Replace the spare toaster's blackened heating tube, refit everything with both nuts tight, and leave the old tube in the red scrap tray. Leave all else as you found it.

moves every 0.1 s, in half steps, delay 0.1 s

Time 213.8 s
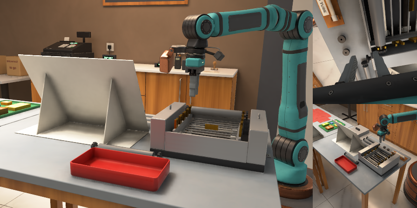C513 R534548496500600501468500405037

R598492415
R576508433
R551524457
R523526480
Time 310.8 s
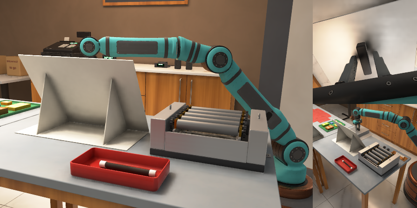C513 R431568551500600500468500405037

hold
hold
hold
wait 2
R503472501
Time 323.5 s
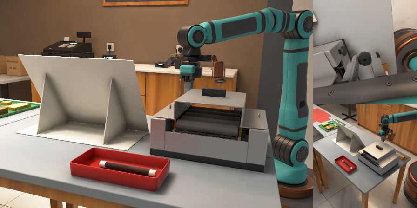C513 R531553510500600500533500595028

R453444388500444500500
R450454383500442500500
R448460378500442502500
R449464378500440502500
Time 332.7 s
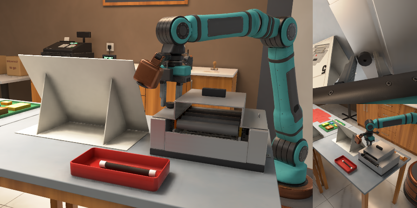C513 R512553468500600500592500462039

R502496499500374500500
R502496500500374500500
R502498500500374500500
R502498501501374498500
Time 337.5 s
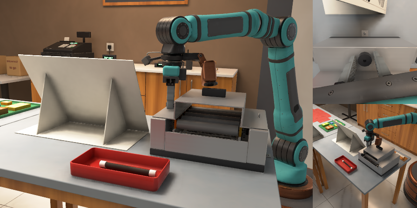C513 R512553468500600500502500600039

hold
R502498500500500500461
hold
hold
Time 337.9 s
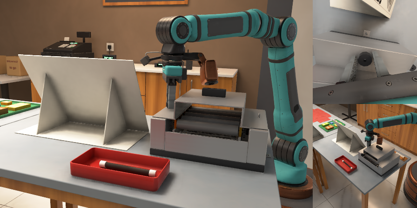C513 R512553468500600500493500600027

hold
R502498500500508500500
R502498500500544500500
R502498500500586500500
R502498500500616500500
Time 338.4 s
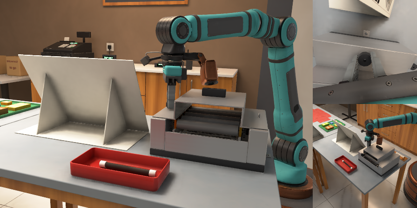C513 R512553468500600500500500600027

R502498500500624500500
R502498499500624500500
R502498499500626500500
R501498499500626500500
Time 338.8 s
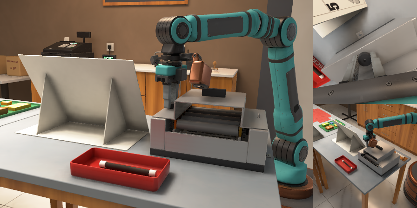C513 R512553468500600500567500574027

R503498500500626500500
R502498501500626500500
R502498500500626500500
R502498500500626500500
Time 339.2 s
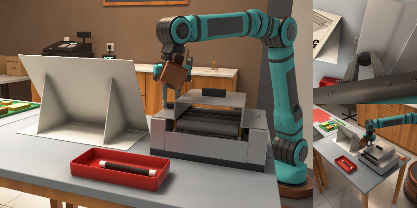C513 R512553468500600500600500505027

R502498500500618500500
R502498499500582500500
R502498499500540500512
R502498499500510500500
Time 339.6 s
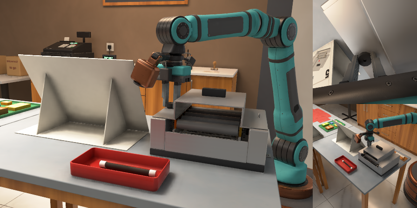C513 R512553468500600500579500438027

hold
hold
hold
hold
R501498502500456500500
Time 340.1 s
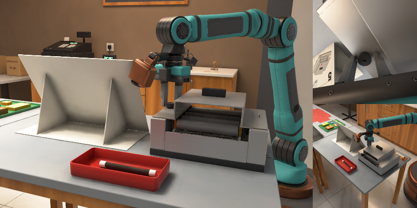C513 R512553468500600500576500435039

R501498502500412500500
R501498502500380500500
R503496501500374500500
R502496501500374500500
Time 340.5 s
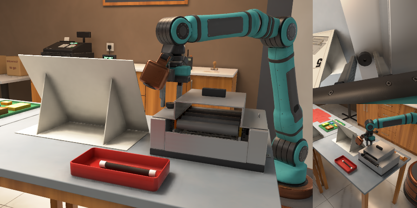C513 R512553468500600500596500471039

R502496500500374500500
R500498500500374500500
R502498501500374500500
R502498501500374500500
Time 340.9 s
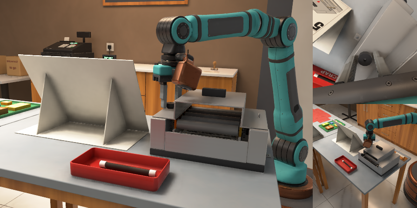C513 R512553468500600500583500556039

R502496501500374500500
R501496502502374499500
R501498502502382499500
R502498501500418500500
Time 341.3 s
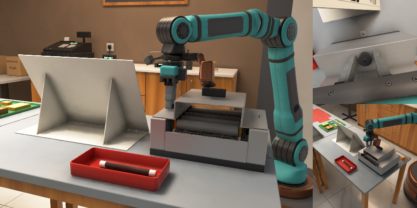C513 R512553468500600500529500596039

R502498500500460500500
hold
R502498500500500500461
hold
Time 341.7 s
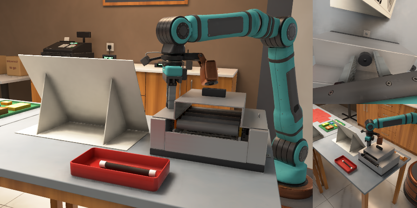C513 R512553468500600500492500600038

hold
R502496500500500500500
R502496500500508500500
R502496500500544500500
R502498500500586500500
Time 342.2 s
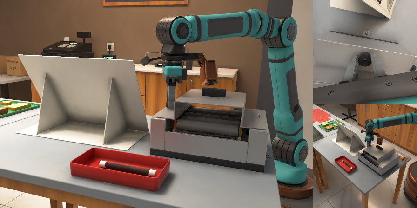C513 R512553468500600500493500600027

R502498500500616500500
R502496500500624500500
R502498499500626500500
R502498499500626500500
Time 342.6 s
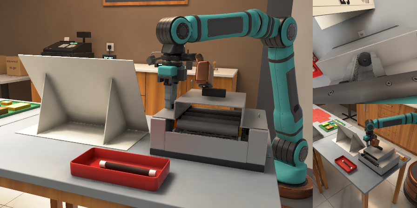C513 R512553468500600500543500590027

R501496499500626500500
R503496500500626500500
R503496499500626500500
R502496499500626500500
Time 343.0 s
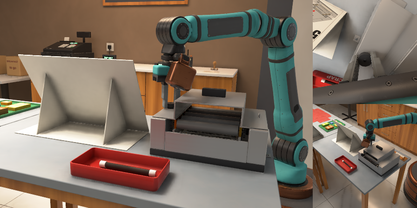C513 R512553468500600500597500524027

R502498500500626500500
R502498500500618500500
R500498500500582500500
R502496499500540500512
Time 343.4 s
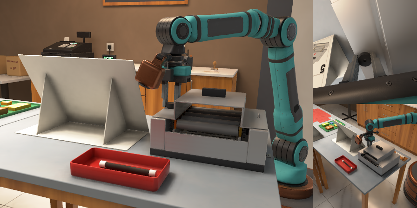C513 R512553468500600500586500449027

hold
hold
R501498502
R501498502500492500500
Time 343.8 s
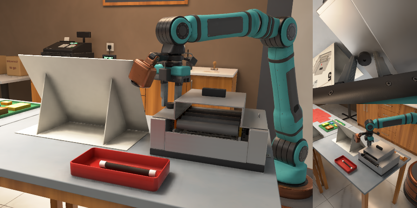C513 R512553468501600500576500435039

R501498502498456501500
R501498502498416501500
R503498500500384500500
R503496501500376500500
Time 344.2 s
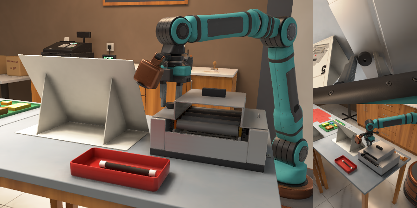C513 R512553468500600500592500462039

R502498499500374500500
R500496502500374500500
R502498502500374500500
R502498501500374500500
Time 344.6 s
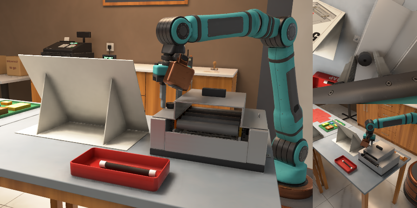C513 R512553468500600500592500538039

R502498501500374500500
R502496501500374500500
R501496502500374500500
R502496499500380500500
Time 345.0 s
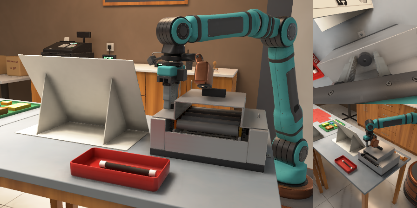C513 R512553468500600500538500592039

R502498499502418499500
R502498500502460500500
hold
R502496500500500500461
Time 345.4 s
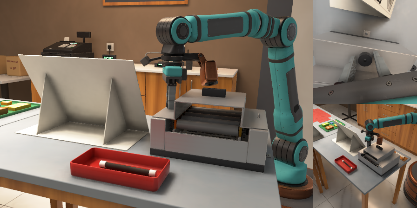C513 R512553468500600500493500600039

hold
hold
R502498500
R502498500500508500500
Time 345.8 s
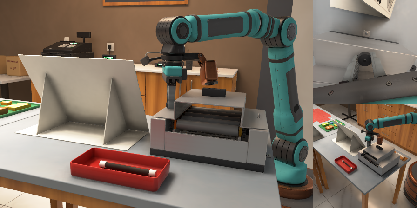C513 R512553468500600500493500600027

R502498500500544500500
R502498500500586500500
R502498500500616500500
R502498500500624500500
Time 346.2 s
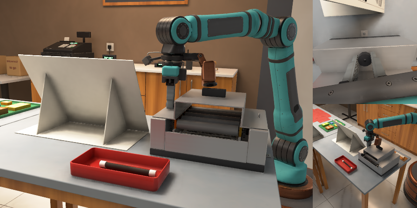C513 R512553468500600500525500597027

R502498499500626500500
R502498499500626500500
R501498499500626500500
R503498500500626500500
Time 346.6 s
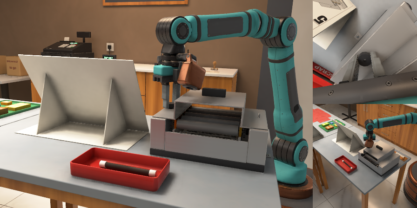C513 R512553468500600500586500551027

R502498501499626502500
R502498500500626502500
R502498500500626500500
R502498500500618500500
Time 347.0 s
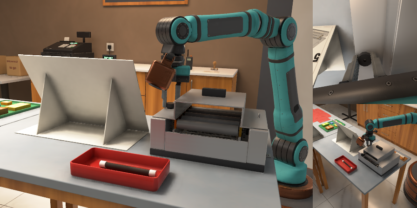C513 R512553468500600500597500475027

R502498499501582502500
R500498500501540502512
hold
hold
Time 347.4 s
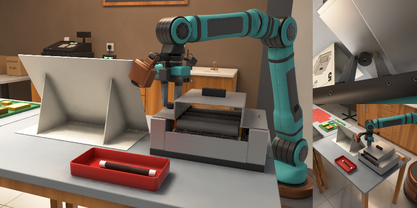C513 R512553468500600500575500434039

hold
hold
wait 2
R503498500500456500500
R503498500500414500500
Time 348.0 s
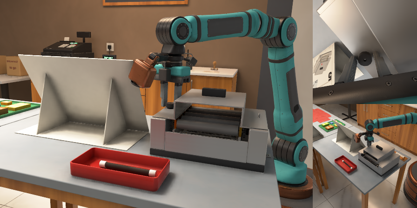C513 R512553468500600500576500435039

R503498500500380500500
R503496501500374500500
R502496501500374500500
R502496502500374498500
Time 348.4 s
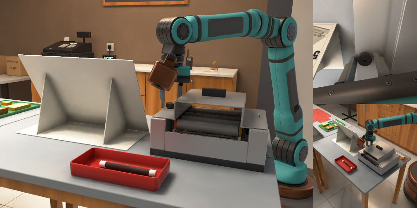C513 R512553468500600500600500490039

R502498500500374498500
R500498500501374498500
R500498500500374500500
R502496501500374500500
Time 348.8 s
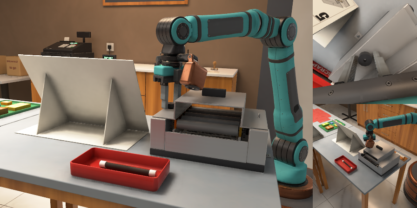C513 R512553468500600500571500571039

R501498502500374500500
R503498501500382500500
R502498501500418500500
R502496500500460500500
